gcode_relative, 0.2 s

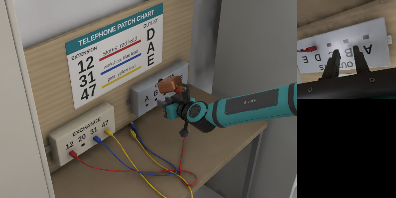R 750 196 107, 96 -1 -29, 1 100 1, 28. Camera -180 904 955, 67 -46 -58, -57 -82 0

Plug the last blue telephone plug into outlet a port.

G91 G1 X-7.0 Y33.7 Z-2.5 A1.1 B4.0 C-4.5 S27.9
